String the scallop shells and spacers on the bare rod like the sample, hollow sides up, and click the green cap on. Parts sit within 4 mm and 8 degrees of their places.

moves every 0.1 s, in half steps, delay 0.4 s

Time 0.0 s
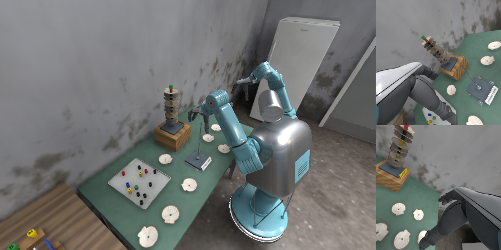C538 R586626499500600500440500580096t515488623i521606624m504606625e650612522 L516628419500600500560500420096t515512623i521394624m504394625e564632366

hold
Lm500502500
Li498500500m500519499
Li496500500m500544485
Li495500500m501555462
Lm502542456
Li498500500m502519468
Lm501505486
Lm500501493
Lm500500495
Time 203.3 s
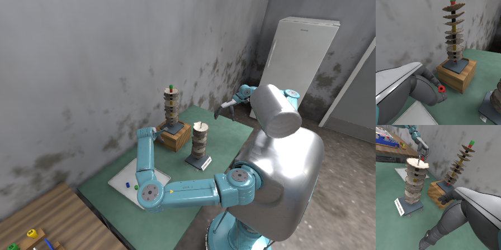C538 R565663485496595470401500514096t515487623i524606624m507606625e663626492 L465667432543587526551500414004t516467624i516440625m506456563e473639329

L586452531499538499500
L587450533499536499500
L589452534500534500500
L590454533500530500500
L590458533500522500500
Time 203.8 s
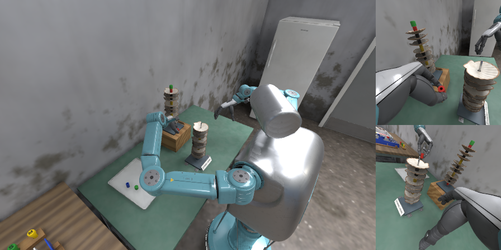C538 R565663485496595470401500514096t515487623i524606624m507606625e663626492 L490653440549587507514501401004t516467624i516440625m506456563e473635342

L580470529501512499500
L564482522501506499500
L544496514
L527502509
L513504504
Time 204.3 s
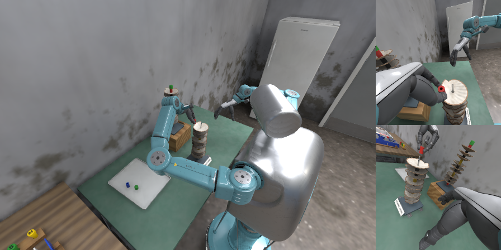C538 R565663485496595470401500514096t515487623i524606624m507606625e663626492 L514641448549587494488500401004t516467624i516440625m506456563e476629360

hold
hold
Lt502487496m500499500
hold
hold
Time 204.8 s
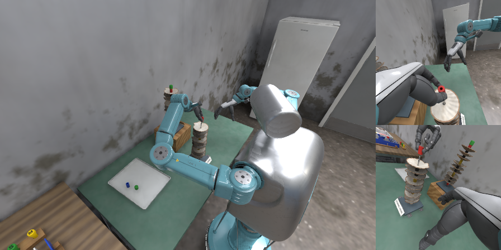C538 R565663485496595470401500514096t515487623i524606624m507606625e663626492 L522640450550587494486500401004t516467624i516440625m506456563e478628365

L499504499
L497508497503500500500e495502490
L497514500e495504487
L499516501
L500518500
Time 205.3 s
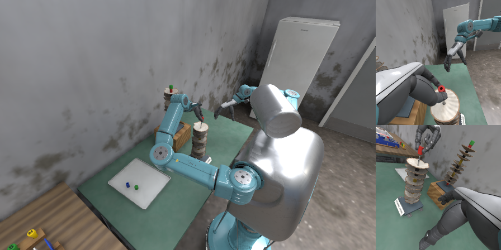C538 R565663485496595470401500514096t515487623i524606624m507606625e663626492 L522640450550586494486501401004t517467624i516440625m506455563e478628365

L500520500
L499522499
L500526500
L500528500
L500526500t501490497i501509497
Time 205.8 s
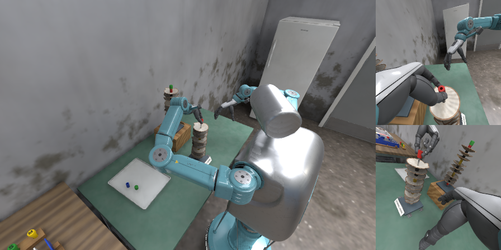C538 R565663485495595470401500514096t515487623i524606624m507606625e663626492 L522644450550587495486502401004t517467624i516440625m506455563e478629364

L500520500t500497499i500503499
L500512500t500501500i500499500
L500506500t500501500i500499500
Lt500502500i500498500
Lt500502500i500498500
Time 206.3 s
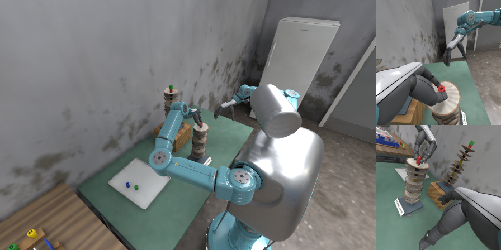C538 R565663485496595470401500514096t515487623i524606624m507606625e663626492 L522650450550587495486502401004t517467624i516440625m506455563e477633363

Lt500506500i500494500m500500502
Lt499505500m500500504
Lm500501504
L500498500m500502508
L494490500t499503500i499497500m500502505
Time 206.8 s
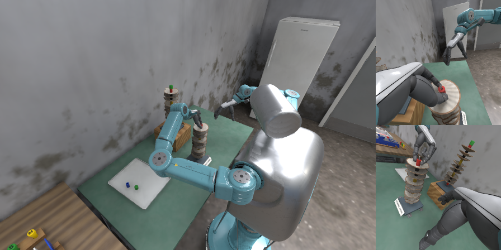C538 R565663485496595470401500514096t515487623i524606624m507606625e663626492 L522652450550587495486502401009t517470624i516437625m506455563e477634362

L483480501m500501504
L463472496m500500502
L443472490
L423490480500498503500m500499502
L411512472500496506500
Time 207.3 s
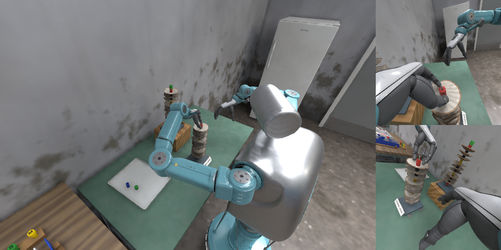C538 R565663485496595470401500514096t515487623i524606624m507606625e663626492 L521650450550587495486502401016t516475624i515431626m506458571e477634362

L408534463500494506500
L411546458499494507500e488514448
L417556455499494510500
L421560453499492510500
L423564450499492510500
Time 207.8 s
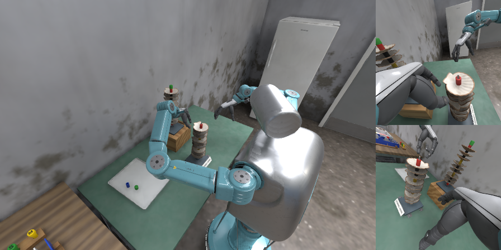C538 R565663485495595470401500514096t515487623i524606624m507606625e663626492 L503648446548588496488502401019t515477624i515429626m506457573e476633358

L425562449499492510500
L428562446499492510500
L429562444499492510500
L429562444499492510500e503512453
L430562443499492510500
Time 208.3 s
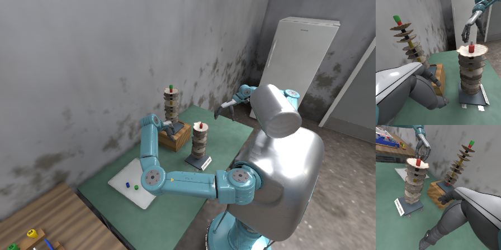C538 R565663485495595470401500514096t515487623i524606624m507606625e663626492 L481664434541591499495501400019t515477624i515429626m506457574e473638344

L432562441499492510500
L432562438499492510500
L433560437499492510500
L434558436499492510500
L433556434499492510500
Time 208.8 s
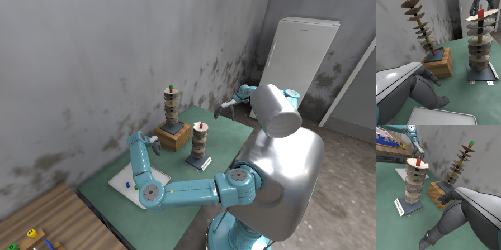C538 R565663485495595470401500514096t515487623i524606624m507606625e663626492 L462680419533594501502500400019t515477624i515429626m506457574e474643332

L434556433499492510500
L437556433500494508500e505508483
L440554435499496507500
L447546445
L460538457
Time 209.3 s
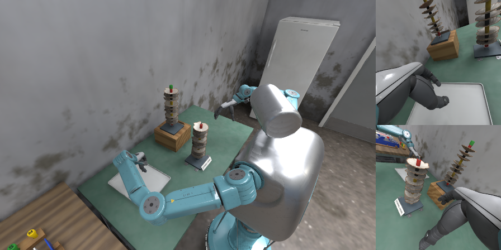C538 R565663485495595470401500514096t515487623i524606624m507606625e663626492 L443696402525597502509500400019t515477624i515429626m506457574e476647323

L474528473
L484520485
L493510493
hold
hold
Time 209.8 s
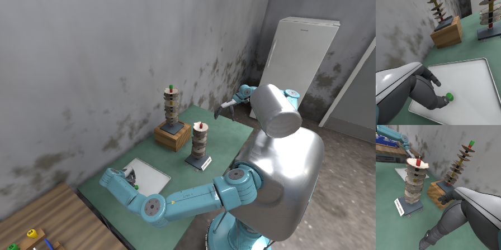C538 R565663485496595470401500514096t515487623i524606624m507606625e663626492 L429708388521598503512500401019t515477624i515429626m506457574e476650323

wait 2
L499506507
L500512514
L503526520
L505540521
L508546515
